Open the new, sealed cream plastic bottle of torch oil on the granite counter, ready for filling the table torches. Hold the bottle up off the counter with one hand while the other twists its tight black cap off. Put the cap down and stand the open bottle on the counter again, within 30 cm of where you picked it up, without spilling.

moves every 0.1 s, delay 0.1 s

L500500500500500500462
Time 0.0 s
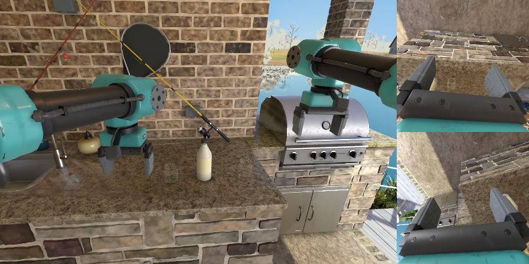C522 R583550382500600501400500505094 L457570363500600499400500504094

R498502502499501501500 L500500500500502500500
R496506506498504503500 L500500501500505500500
R493511512497507506500 L500500501500509500500
R490515516496509508500 L501500502500513500500
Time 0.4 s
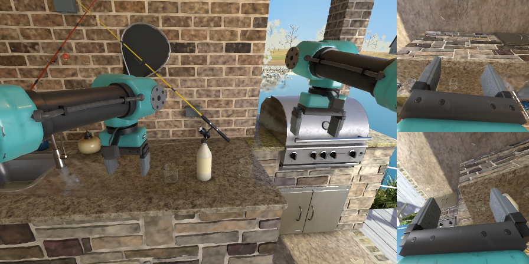C522 R582552384497600499400497509094 L457570363500600499400500510071

R486519520495511510500 L501500502500516500500
R485521523494513511500 L500501502500518500500
R484522524494514512500 L500500502500519500500
R484522524494513512500 L500500503500519500500
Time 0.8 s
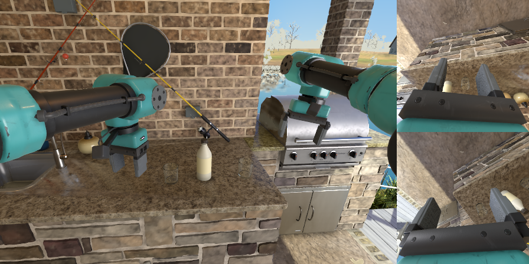C522 R576560393481598493405483527094 L457570364500600499406501534056

R484522525494514513500 L501500503500519500500
R484522524494513512500 L500500502500519500500
R485521524494513512500 L501500502500519500500
R484521525494514512500 L500500502500519500500
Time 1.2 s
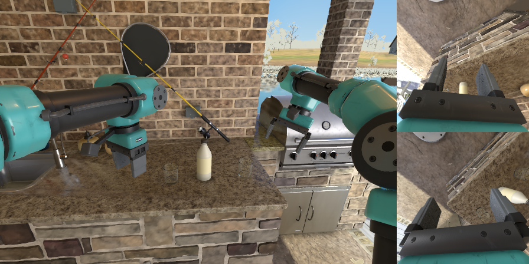C522 R569570404461592490417470547094 L457570365500600499420501560056

R484522525494514512500 L501501503500519501500
R484522524494514513500 L500500502500519501500
R485521525494513513500 L501501503500519500500
R484521525494513512500 L500500502500519500500
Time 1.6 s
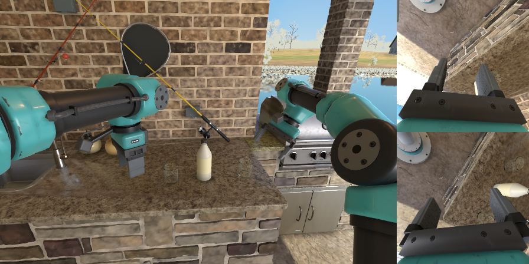C522 R562579415443581492436461566094 L458570366500600499440500580056

R484521525494514512500 L500500503500518500500
R484521525494514512500 L501500502500519500500
R485521526494514512500 L501501502500519500500
R485521525494514512500 L500500502500519500500
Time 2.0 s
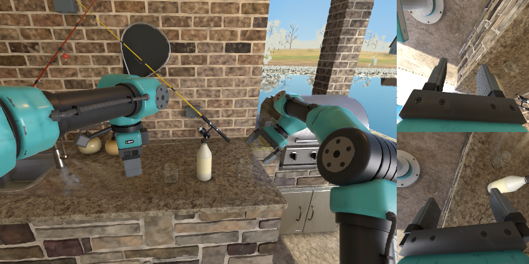C522 R555589426428569498458459581094 L458570367500600499466500594056

R485520525494513512500 L500500503500519500500
R485520526494513512500 L500500503500519500500
R485521526494514512500 L501500502500519500500
R484520525494514512500 L500500502500518500500
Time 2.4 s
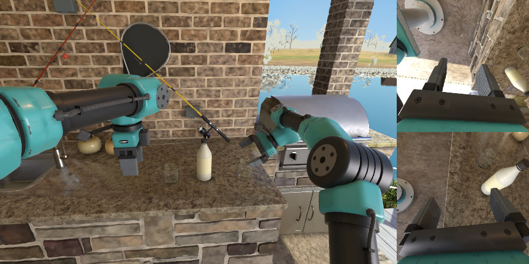C522 R549598437417555508483462591094 L458570368500600500494500600056

R484521526494514513500 L501500503500519500500
R485521525494514512500 L500501503500519500500
R486521525494514512500 L501501502500519500500
R485521526494514512500 L500501502500519500500
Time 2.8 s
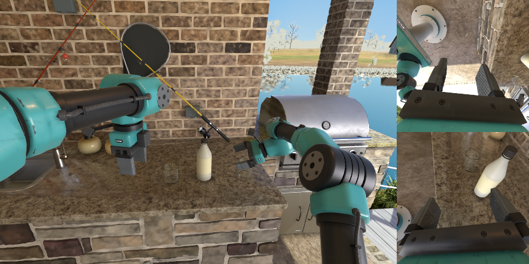C522 R542607448411540522509470595094 L458570369500600500523500597056

R485521526494514512500 L501500502500519500500
R484521525494514512500 L500500502500519500500
R484522525494514512500 L501501503500519500500
R484521525494513512500 L500501503500519500500
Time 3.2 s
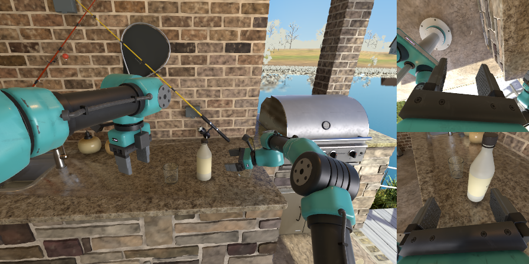C522 R535616460411527537533482593094 L458570370500600500550500587056

R485520522495512511500 L500501502500518500500
R487516518496511510500 L500500501500515500500
R490512514496509508500 L500500501500511500500
R492509510497506505500 L500500501500507500500
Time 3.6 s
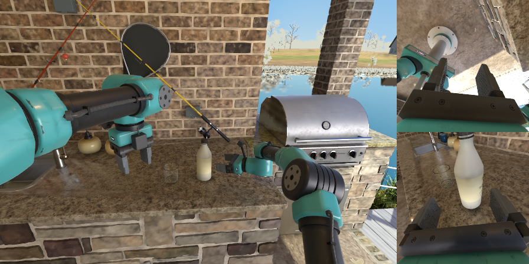C522 R529624469415516551551496586094 L459571371500600500570500571056

R495504505499503503500 L500500501500504500500
R498502502 L500500500500502500500
hold
L500500500
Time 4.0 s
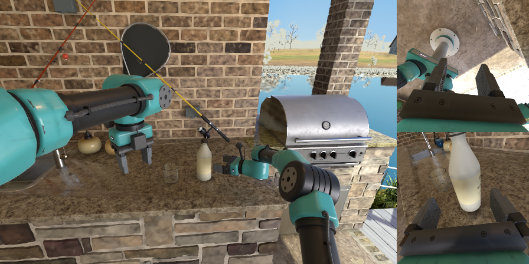C522 R527626471417514554554500584094 L459571371500600500574500567056

hold
R497502502500501500500
R492504506
R485508512500502500500
R479510517500503500500
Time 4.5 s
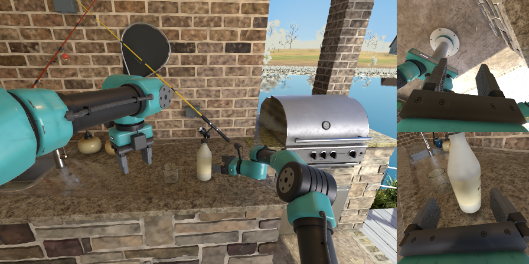C522 R525627473417514555555500583094 L459571371500600500574500567056

R473512521500504500500
R470513523500504499500
R473512521500503500500
R477509518
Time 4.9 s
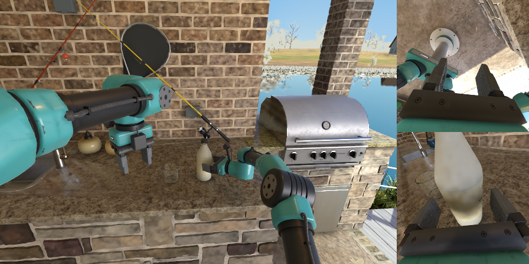C522 R513632482420514559559500580094 L459571371500600500574500567056

R482507514
R487504509
R494502504
hold
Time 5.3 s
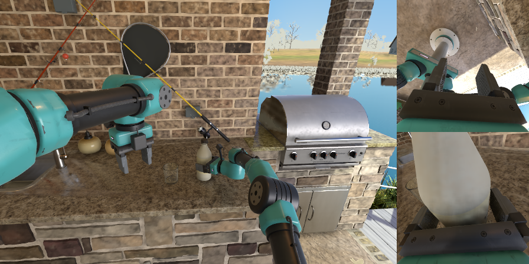C522 R506635487421514559560500580094 L459571371500600500574500567056

hold
R500500500500500500496
hold
R500500500500500500496
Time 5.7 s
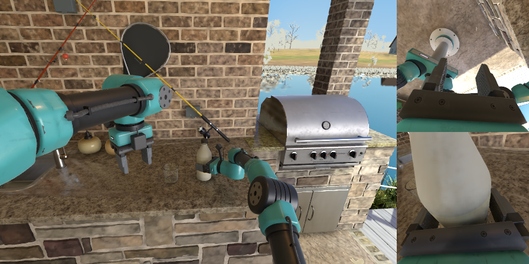C522 R506635487421514560560500580090 L459571371500600500574500567056

hold
R500500500500500500496
hold
R500500500500500500496
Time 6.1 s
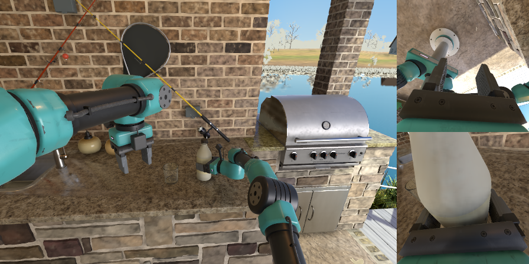C522 R506635487421514560560500580082 L459571371500600500574500567056

hold
R500500500500500500496
hold
R500500500500500500496
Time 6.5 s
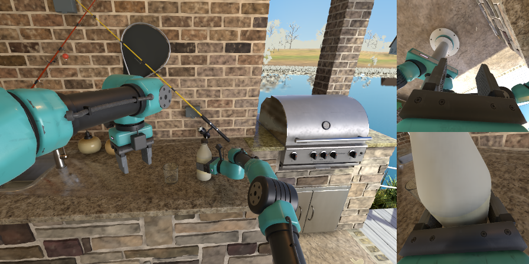C522 R506635487421514560560500580075 L459571371500600500574500567056

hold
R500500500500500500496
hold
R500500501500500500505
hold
